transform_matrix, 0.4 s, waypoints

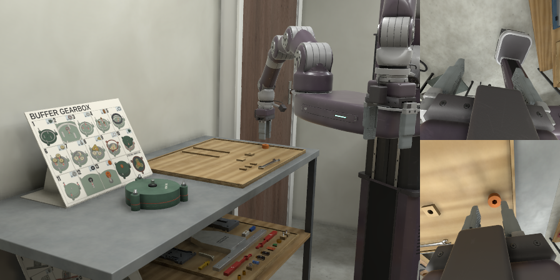R -78 -696 66, 1 1 -100, -82 -57 -1, 41. L 246 339 275, 0 0 -100, 0 -100 0, 94. Base. Camera 1041 1134 483, -41 -89 -20, -91 42 1
right matrix: 0.567 -0.824 0.008 -0.078 -0.824 -0.567 0.011 -0.696 -0.005 -0.013 -1.000 0.066; gripper: 0.041
left matrix: 1.000 0.000 0.001 0.246 0.000 -1.000 0.000 0.339 0.001 0.000 -1.000 0.275; gripper: 0.094
base: 0.000 0.000 0.000

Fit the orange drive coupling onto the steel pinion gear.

right matrix: 0.559 -0.829 -0.003 -0.087 -0.829 -0.559 0.004 -0.702 -0.005 0.000 -1.000 0.062
left matrix: 1.000 0.000 0.000 0.246 0.000 -1.000 0.000 0.339 0.000 0.000 -1.000 0.275
base: -0.001 0.000 0.000
